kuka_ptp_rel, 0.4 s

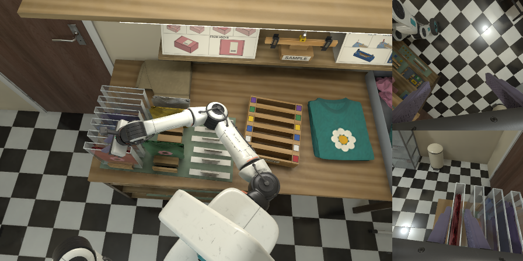R joints 87 22 -71 89 -114 73 30, 614 11 276, 52 37 -77, 58 -81 0, 31. L joints 129 -3 84 104 55 91 81, 260 529 332, 8 -6 -100, -6 100 -6, 128. Torso joints 392. Base. Camera 109 22 1253, 26 -29 -92, -74 -67 -1

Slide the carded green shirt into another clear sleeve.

R: PTP_REL {A1 -3.70, A2 14.13, A3 3.40, A4 18.95, A5 -3.40, A6 -3.42, A7 5.41}
R: GRIP(41.7)
L: PTP_REL {A1 -0.02, A2 0.00, A3 0.02, A4 -0.05, A5 0.01, A6 0.01, A7 0.05}
